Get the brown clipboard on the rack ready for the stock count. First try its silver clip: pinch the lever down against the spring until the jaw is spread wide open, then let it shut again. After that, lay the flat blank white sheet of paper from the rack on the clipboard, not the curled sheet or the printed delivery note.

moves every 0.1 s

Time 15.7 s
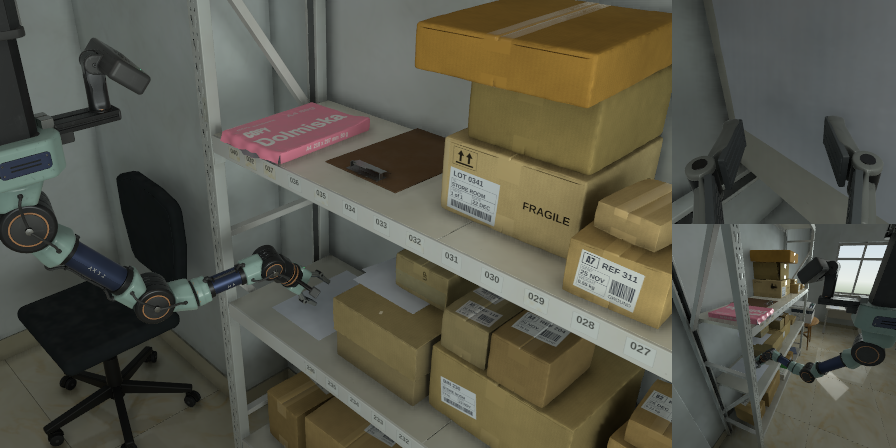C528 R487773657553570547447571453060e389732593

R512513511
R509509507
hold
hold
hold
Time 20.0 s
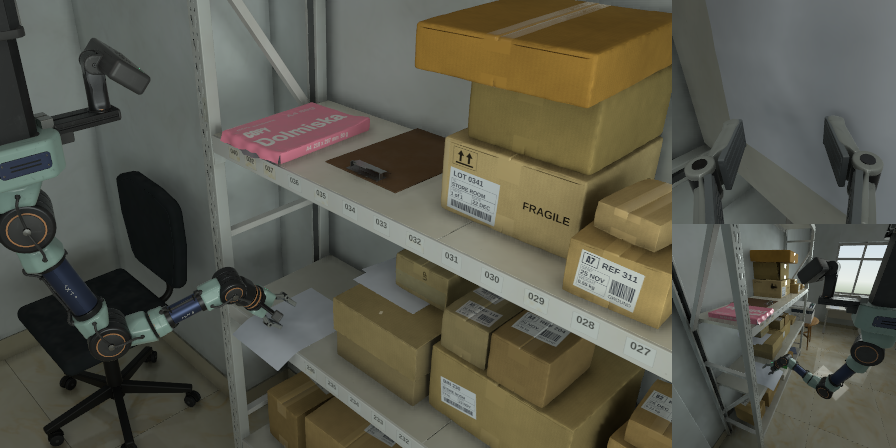C528 R463777636553571547447571453060e364749577

R490499491504500496500
R480498483508500492500
R472500476510500489500
R472499476511500488500
R472501476512500487500
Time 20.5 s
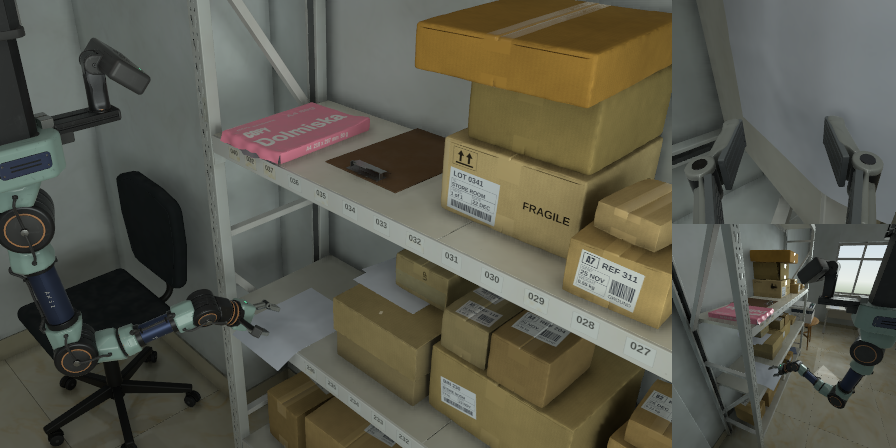C528 R454776627562556555458583463060e347753569

R472504477512500486500
R474508478512500486500
R477512479512500486500
R481517482512501487500
R485520486512501487500
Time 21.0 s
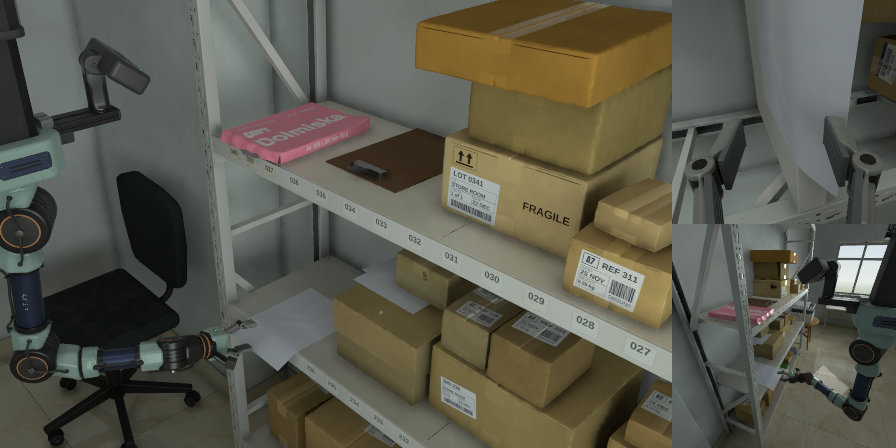C528 R440782616572525565481597484060e326752563

R489522490511501488500
R493523492509501489500
R496520494508501490500
R497515496506500492500
R498509497504500495500
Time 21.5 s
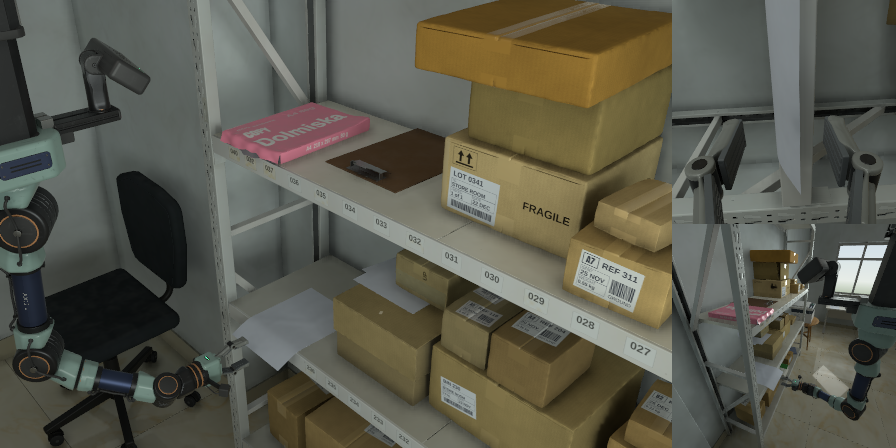C528 R437792613575503566498600499060e327753564

hold
hold
hold
R507500507
R514500513500500499500
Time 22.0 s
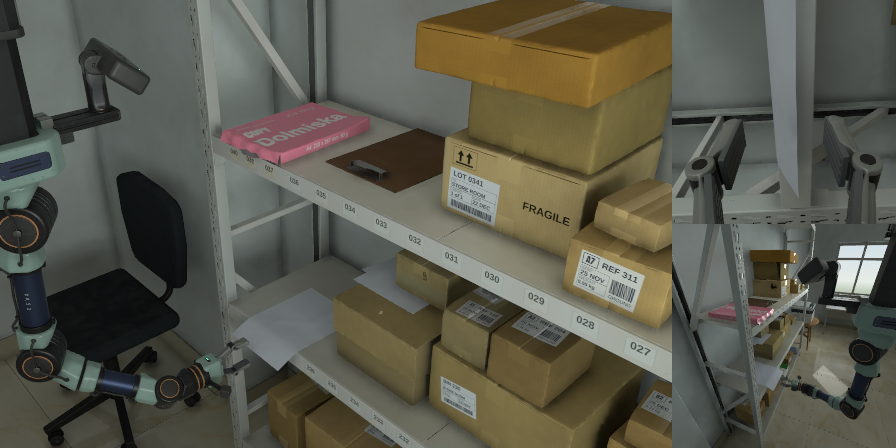C528 R438793614575501566499600499060e329753564

R519499516
R519499516
R518497516500500500500
R517495515
R515495513
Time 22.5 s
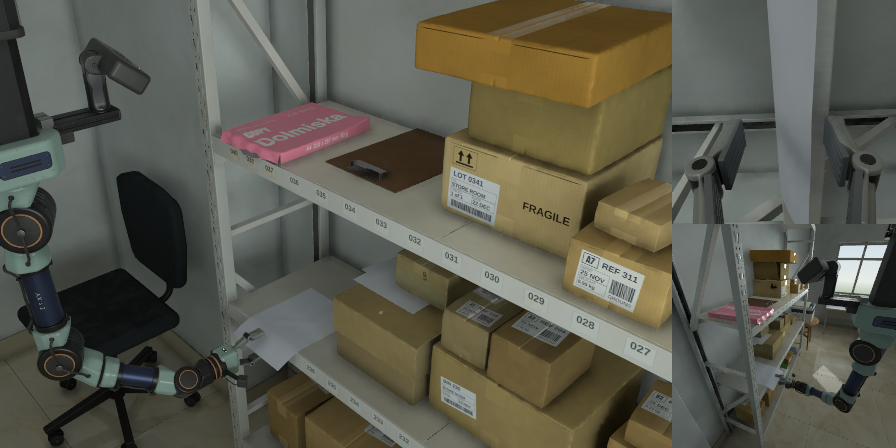C528 R448791622575500566500600500060e339753566

R513495511
R510496509
R507497507
R504498504
hold
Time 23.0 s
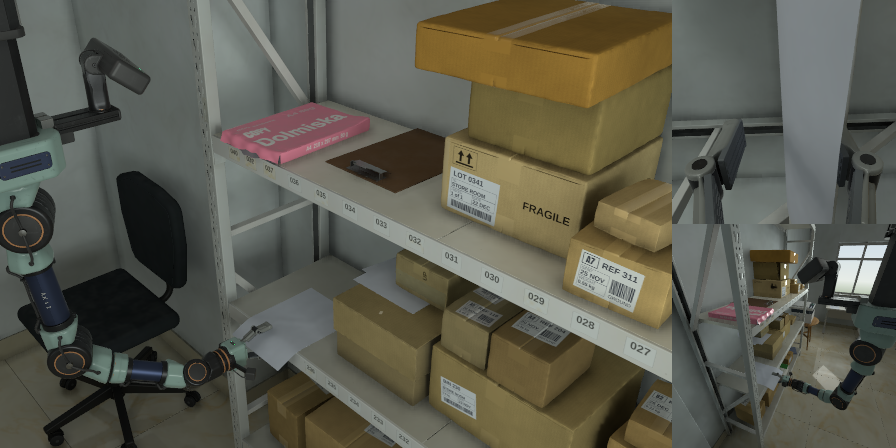C528 R452789626575500566500600500060e344753567

hold
R500500500500500500460
R500500500500500500460
R500500500500500500460
R500500500500500500460
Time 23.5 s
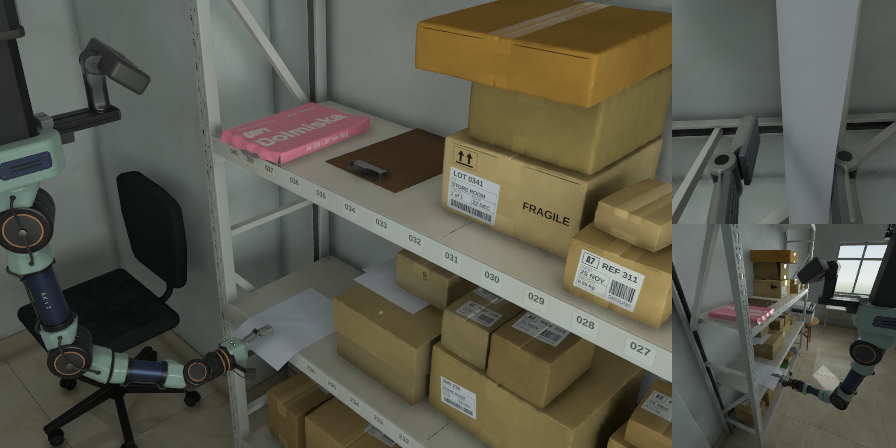C528 R452790626575501566500600500032e344753567

R500500500500500500461
hold
hold
hold
hold
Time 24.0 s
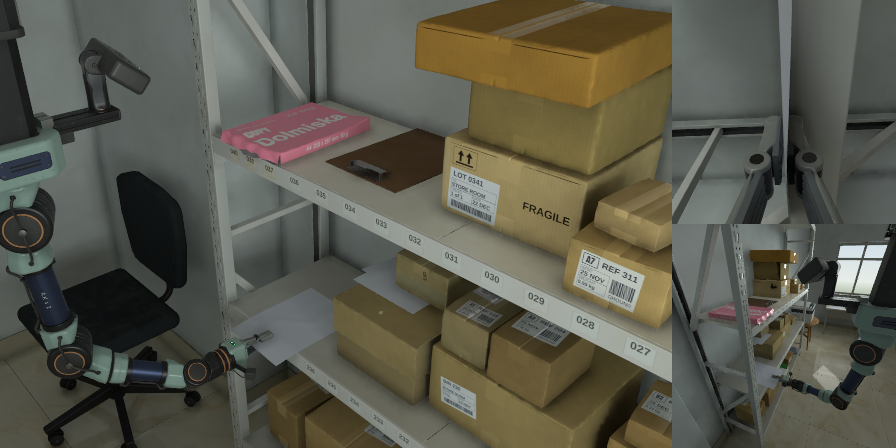C528 R452790626575501566500600500001e344753567

hold
R499499499
R496491496
R492482493
R489474491
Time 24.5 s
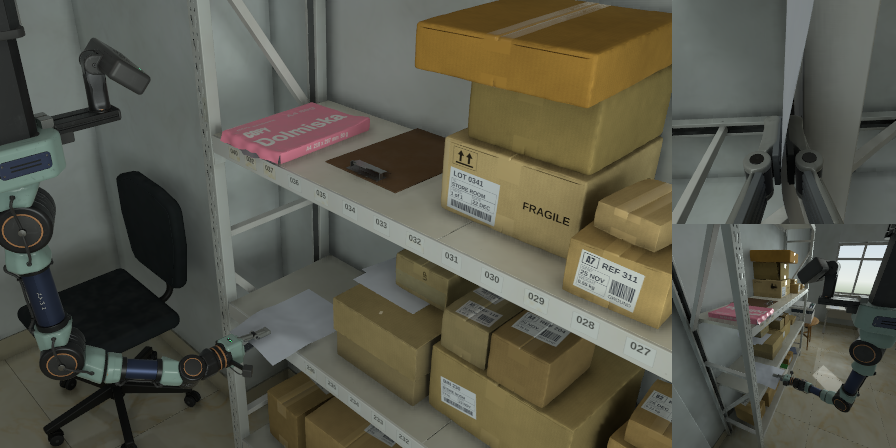C528 R450786624575501566499600499001e340753566

R488468489
R487461487
R485455486
R484450487
R484446487
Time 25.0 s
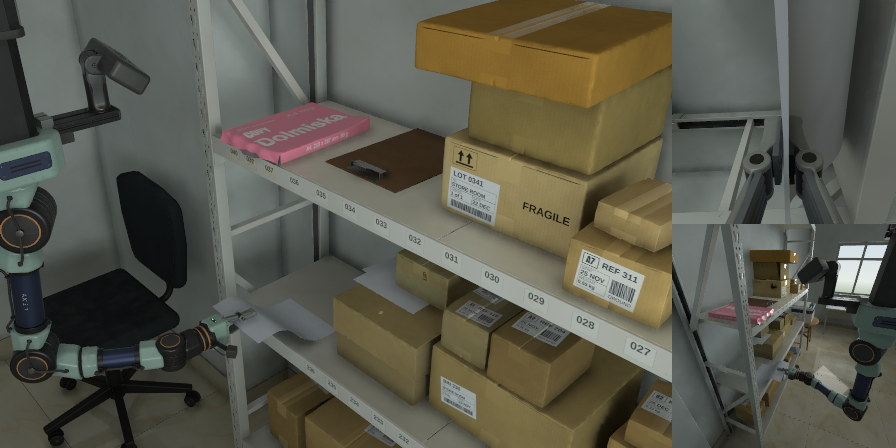C528 R442762617575501566499600499001e325752563

R484445487
R485445486
R491448484
R498449481
R508452477
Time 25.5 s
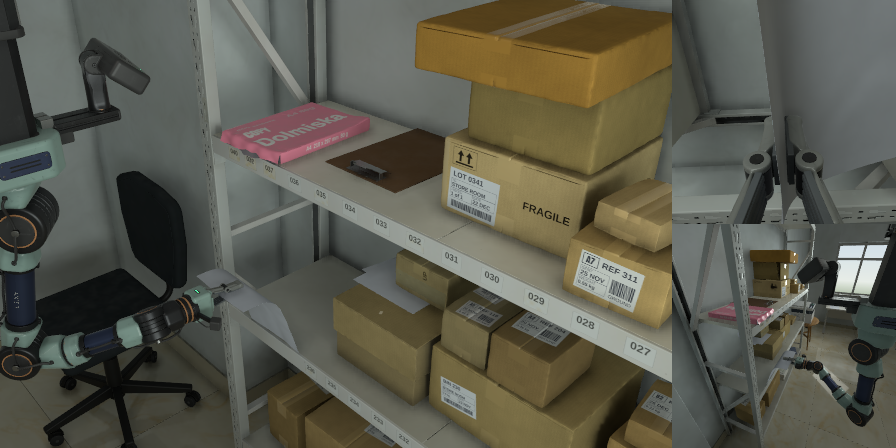C528 R437738609575501566499600499001e318751564

R516456473
R523459470
R526461468
R528460466
R528461467
